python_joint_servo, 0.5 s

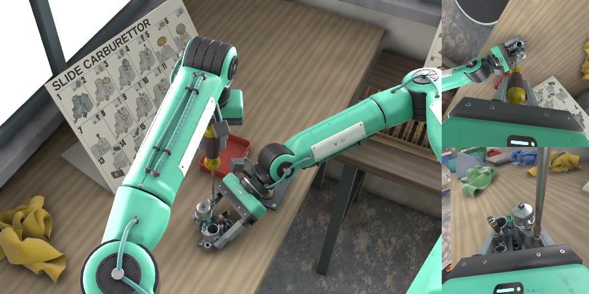R joints 73 52 -92 113 -81 21 -28, 561 -60 20, 26 85 -47, 96 -30 -1, 75. L joints 104 2 -79 74 100 -103 -157, 582 -104 255, 3 -3 -100, 78 63 0, 31. Torso joints 505. Base. Camera 139 433 1053, 40 -51 -76, -79 -61 -1
right.servo_j([1.273, 0.900, -1.601, 1.978, -1.406, 0.358, -0.490])
right.gripper.move(0.075)
left.servo_j([1.821, 0.031, -1.378, 1.284, 1.737, -1.790, -2.736])
left.gripper.move(0.031)
torso.move(0.505)
base.move(0.000, 0.000, 0.000)

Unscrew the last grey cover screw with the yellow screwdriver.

right.servo_j([1.274, 0.900, -1.601, 1.979, -1.410, 0.356, -0.490])
right.gripper.move(0.065)
left.servo_j([1.869, 0.023, -1.445, 1.270, 1.777, -1.774, -1.758])
left.gripper.move(0.000)
